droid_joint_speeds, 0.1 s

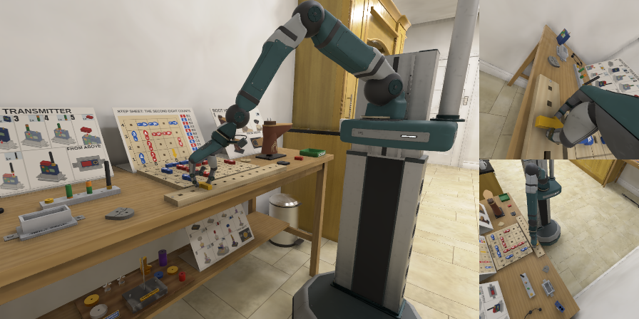R joints 38 49 100 -7 -11, 546 -364 16, -5 -10 -99, 87 -49 0, 11, tips 15 28 124, 15 64 126, 6 43 74. Torso joints 672. Base. Camera 1004 224 250, -72 -67 -21, -68 73 1

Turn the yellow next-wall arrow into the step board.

[0.00, 0.00, 0.00, 0.00, 0.00, 1.00, 0.000, 0.016, 0.000, -0.001, -0.014, -0.007, 0.000, -0.001, -0.032, 0.000, 0.000, 0.000, 0.00]
